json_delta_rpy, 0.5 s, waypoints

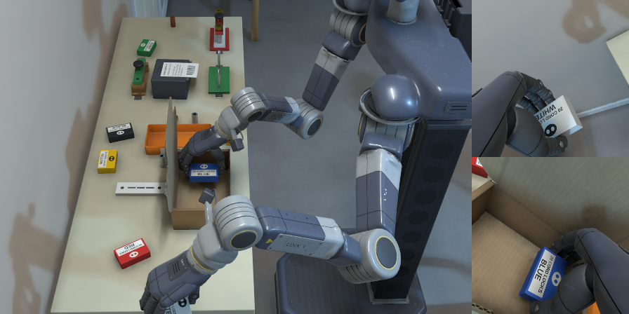R 482 60 65, 0 0 -100, 100 0 0, 70, tips 15 5 124, 21 90 126, 3 90 125, -13 88 122, -27 83 111. L 517 562 236, 0 0 -100, -97 -23 0, 43, tips 15 -16 124, 22 -74 125, 4 -74 125, -12 -73 121, -28 -71 109. Base. Camera 413 1125 1140, -1 -72 -69, -100 1 0

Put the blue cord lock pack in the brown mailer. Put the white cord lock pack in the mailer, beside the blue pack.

{"right": {"position": {"x": 0.6, "y": -1.0, "z": -40.1}, "rotation": {"roll": 0.1, "pitch": -0.1, "yaw": 0.0}, "grip": 0.58, "thumb": {"thumb_x": -0.1, "thumb_y": 13.0, "thumb_z": 0.0}, "index": {"index_x": -0.5, "index_y": -7.7, "index_z": -0.5}, "middle": {"middle_x": -0.3, "middle_y": -3.9, "middle_z": -0.2}, "ring": {"ring_x": 0.5, "ring_y": -1.5, "ring_z": 0.0}, "little": {"little_x": -1.3, "little_y": 3.6, "little_z": -1.6}}, "left": {"position": {"x": -0.2, "y": 0.1, "z": 0.1}, "grip": 0.30, "thumb": {"thumb_x": 0.2, "thumb_y": -13.0, "thumb_z": -1.8}, "index": {"index_x": -0.8, "index_y": 6.4, "index_z": -1.0}, "middle": {"middle_x": -0.1, "middle_y": 2.7, "middle_z": -0.7}, "ring": {"ring_x": 0.3, "ring_y": 2.7, "ring_z": -0.6}, "little": {"little_x": 0.2, "little_y": -0.1, "little_z": 0.0}}}
